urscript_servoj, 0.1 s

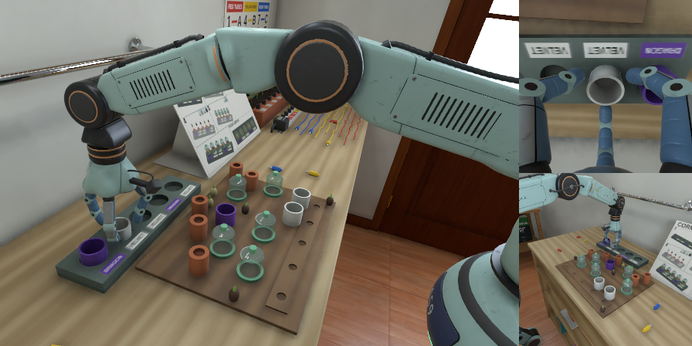R joints -6 67 41 -1 66 -56, 676 75 54, 0 0 -100, 46 89 0, 57, tips 0 -36 146, 31 18 146, -32 19 147. Torso joints 292. Base. Camera 279 454 481, 26 -83 -49, -93 -35 11
servoj([-0.1089, 1.1633, 0.7069, -0.0182, 1.1564, -0.9782])
rq_move(153)
set_thumb([0.000, -0.036, 0.146])
set_index([0.031, 0.018, 0.146])
set_middle([-0.032, 0.019, 0.147])
set_torso([0.292])
set_base([0.000, 0.000, 0.0000])

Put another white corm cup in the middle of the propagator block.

servoj([-0.1054, 1.0960, 0.7685, -0.0176, 1.1620, -0.9820])
set_thumb([0.000, -0.037, 0.146])
set_index([0.031, 0.019, 0.146])
set_middle([-0.031, 0.019, 0.147])
set_base([0.000, 0.000, -0.0001])
